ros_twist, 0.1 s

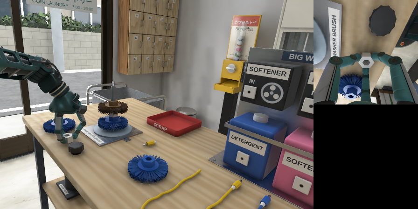R 424 190 19, 0 0 -100, -96 28 0, 30, tips 0 -23 152, 22 12 152, -20 11 153. Base. Camera 182 -497 366, 66 69 -30, 73 -68 7

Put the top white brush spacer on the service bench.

twist: {linear: {x: 0.000, y: 0.000, z: 0.000}, angular: {x: 0.00, y: 0.00, z: 0.00}}
gripper: {position: 0.033}
thumb: {thumb_x: 0.000, thumb_y: -0.019, thumb_z: 0.005}
index: {index_x: 0.010, index_y: 0.011, index_z: 0.003}
middle: {middle_x: -0.011, middle_y: 0.011, middle_z: 0.004}
cmd_vel: {linear: {x: 0.000, y: 0.000}, angular: {z: 0.00}}
